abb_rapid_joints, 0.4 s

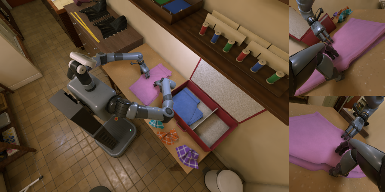R joints 40 61 -56 92 104 -50 -58, 555 -201 18, 2 5 -100, 20 98 5, 62, tips 17 7 124, 27 86 125, 6 86 124, -13 40 67. L joints 60 25 -62 58 108 -64 -74, 597 1 19, -4 -8 -100, 19 98 -9, 62, tips 16 -7 123, 27 -86 125, 6 -86 125, -13 -41 67. Torso joints 661. Base. Camera -113 -524 1218, 38 28 -88, 60 -80 0
T_ROB_R: MoveAbsJ [40.3,60.9,-55.6,92.0,104.0,-49.6,-58.0], vmax, fine, tool0;
T_ROB_R: g_MoveTo 62.3;
T_ROB_R: Set_thumb [16.7,7.4,123.8];
T_ROB_R: Set_index [27.1,86.1,124.8];
T_ROB_R: Set_middle [5.6,86.1,124.4];
T_ROB_R: Set_ring [-13.1,40.1,66.8];
T_ROB_L: MoveAbsJ [60.3,25.4,-62.4,57.7,107.5,-64.0,-73.5], vmax, fine, tool0;
T_ROB_L: g_MoveTo 62.1;
T_ROB_L: Set_thumb [16.4,-7.3,123.4];
T_ROB_L: Set_index [27.1,-85.8,124.8];
T_ROB_L: Set_middle [5.6,-86.1,124.6];
T_ROB_L: Set_ring [-13.1,-40.5,66.8];
Set_torso [660.8];
Set_base [0.0,0.0,0.0];

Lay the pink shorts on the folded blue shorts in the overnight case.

T_ROB_R: MoveAbsJ [40.4,60.5,-56.1,91.7,103.5,-49.7,-57.6], vmax, fine, tool0;
T_ROB_R: Set_thumb [16.8,7.5,122.8];
T_ROB_R: Set_index [27.1,85.1,124.8];
T_ROB_R: Set_middle [5.6,86.3,124.5];
T_ROB_R: Set_ring [-13.1,40.8,66.4];
T_ROB_L: MoveAbsJ [61.5,24.5,-64.5,57.7,105.1,-64.0,-71.0], vmax, fine, tool0;
T_ROB_L: g_MoveTo 61.0;
T_ROB_L: Set_thumb [17.4,-8.3,123.4];
T_ROB_L: Set_index [27.5,-85.7,124.8];
T_ROB_L: Set_middle [5.6,-85.9,124.6];
T_ROB_L: Set_ring [-13.1,-40.6,66.8];
